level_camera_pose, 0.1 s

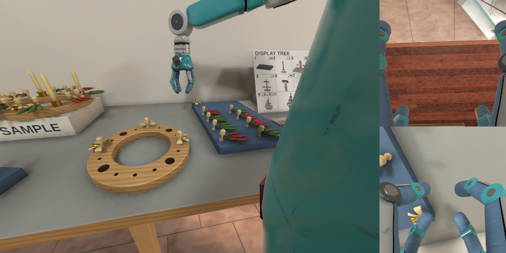R -27 116 532, 1 100 -1, -58 1 82, 40, tips 0 -27 123, 26 0 123, 0 27 123, -26 0 123. L -390 -105 -230, 0 100 0, 61 0 80, 126, tips 0 73 123, 73 0 123, 0 -73 123, -73 0 123. Base. Head -53 29. Camera 233, 0 48 88, 100 0 0
R493529383501600499442501582040t500500500i500500500m500500500r500500500 L402474193500600500561500580126t500500500i500500500m500500500r500500500 B500500500 E500500

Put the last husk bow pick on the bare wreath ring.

R500530392501600500472501596040
